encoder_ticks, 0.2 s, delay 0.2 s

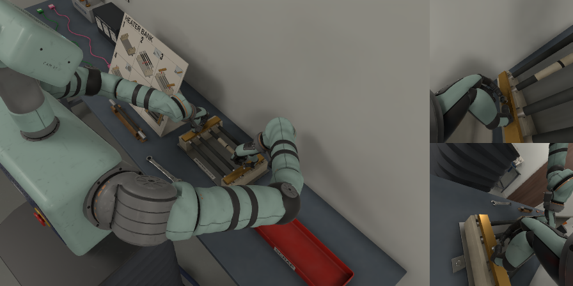R joints 54 39 -63 69 130 -84 -64, 450 -137 73, 0 0 -100, -43 90 0, 2, tips 15 28 90, 15 48 91, 6 38 53. L joints 47 30 -67 93 45 -94 112, 484 89 61, 0 1 -100, -98 -18 0, 12, tips 14 -23 91, 16 -57 92, 5 -38 59. Torso joints 393. Base. Camera -108 -540 1011, 46 44 -77, 68 -74 -1
2657,2489,1327,2833,3532,1088,1318,2,15,28,90,15,48,91,6,38,53,2587,2390,1284,3104,2562,978,3324,12,14,-23,91,16,-57,92,5,-38,59,393,0,0,2048

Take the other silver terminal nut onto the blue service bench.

2657,2488,1327,2832,3532,1087,1317,0,17,36,86,16,41,88,6,38,52,2693,2528,1145,3090,2654,1509,2686,10,14,-24,91,15,-56,92,5,-37,61,394,0,0,2048
